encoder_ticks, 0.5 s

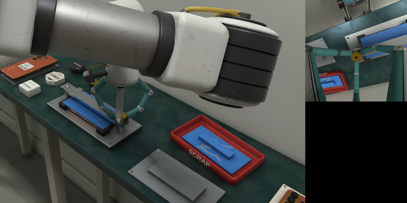R joints 73 41 -102 121 66 -77 41, 450 -103 34, -1 1 -100, 73 68 0, 24, tips 0 -18 167, 18 7 167, -15 10 167. Torso joints 446. Base. Camera -36 -615 623, 62 53 -58, 68 -73 6
2879,2518,889,3424,2804,1169,2510,24,0,-18,167,18,7,167,-15,10,167,446,0,0,2048

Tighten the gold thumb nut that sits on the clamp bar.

2878,2518,889,3424,2806,1169,2512,39,0,-25,167,22,12,168,-22,13,167,446,0,0,2048
